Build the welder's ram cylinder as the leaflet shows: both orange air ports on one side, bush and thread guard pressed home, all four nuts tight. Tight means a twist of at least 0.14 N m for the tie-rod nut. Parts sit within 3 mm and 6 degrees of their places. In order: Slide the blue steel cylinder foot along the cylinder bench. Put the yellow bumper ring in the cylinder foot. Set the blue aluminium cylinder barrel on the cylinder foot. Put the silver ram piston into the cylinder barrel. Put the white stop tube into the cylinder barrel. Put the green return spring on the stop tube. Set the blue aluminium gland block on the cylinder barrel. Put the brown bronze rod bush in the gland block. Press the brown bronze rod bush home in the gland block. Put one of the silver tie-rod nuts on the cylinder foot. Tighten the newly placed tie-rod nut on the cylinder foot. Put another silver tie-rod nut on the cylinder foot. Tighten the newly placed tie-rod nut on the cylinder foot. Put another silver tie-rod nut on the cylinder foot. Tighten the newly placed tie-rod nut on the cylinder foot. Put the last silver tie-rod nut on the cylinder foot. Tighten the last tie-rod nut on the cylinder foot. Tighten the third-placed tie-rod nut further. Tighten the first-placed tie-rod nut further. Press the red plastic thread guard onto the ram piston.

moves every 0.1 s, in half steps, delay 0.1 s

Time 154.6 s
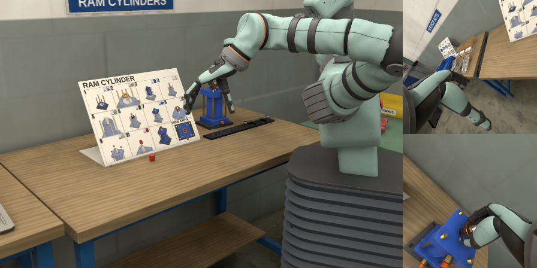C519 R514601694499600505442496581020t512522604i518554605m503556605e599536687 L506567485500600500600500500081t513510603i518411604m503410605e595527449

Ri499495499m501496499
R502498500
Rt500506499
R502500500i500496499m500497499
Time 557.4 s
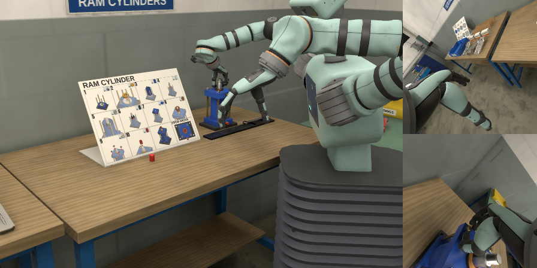C519 R521605703500600500567500574011t514523590i514557591m505536562e577540692 L523567463500600500596500527081t513510603i518411604m503410605e618527451

R502498500500486500500
hold
hold
R502498500500500500500t500502500i500497500
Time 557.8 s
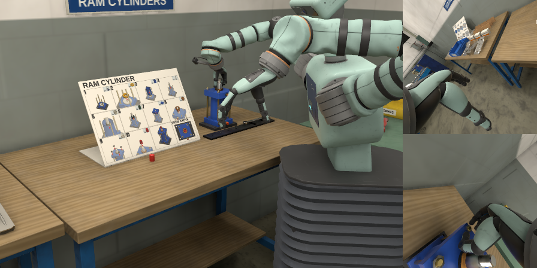C519 R520605703500600500557500582011t515523590i514557591m505536562e578540693 L523567463500600500596500527081t513510603i518411604m503410605e618527451

R502496500500498500500t500504500i501495500
hold
R504496499500506500500
R502498500500536500500i500501500
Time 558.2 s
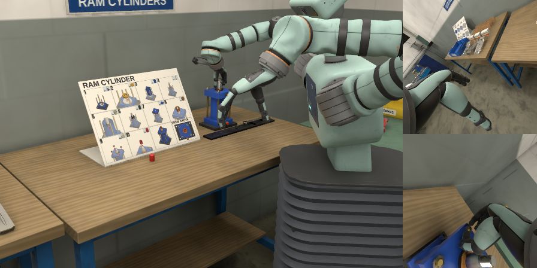C519 R521605703500600500556500583006t515526590i515554592m505536562e578540693 L523567463500600500596500527081t513510603i518411604m503410605e618527451

R500498498500568500500t500499500i500498499
R500498498500588500500t500506497i501492496m500500499
R502498500500598502500t502513493i503485492m500500497
R502498500500602502500t503518490i504483489
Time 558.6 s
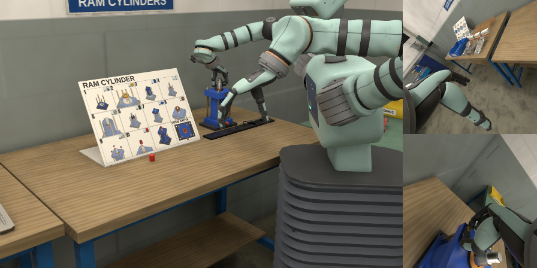C519 R520605703500600500591500541004t514527590i515551590m505536561e569541690 L523567463500600500596500527081t513510603i518411604m503410605e618527451

R502496498500602500500m500500497
R502496500500602500500t503518490i504483490m500500497
R500498500500602500500
R500498502500602500500t504516491i503486492m500500497
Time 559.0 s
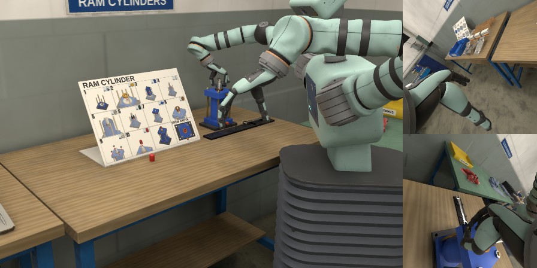C519 R520605703500600500593500464002t513528590i515549590m505536558e565547690 L523567463500600500596500527081t513510603i518411604m503410605e618527451

R502498502500600500500t503514492i502488493
R503498504500594500500t503512493i502489494m500500497
R504498503500580502500t503510494i501491495
R504498503500548502500t503507496i498493496m500501498
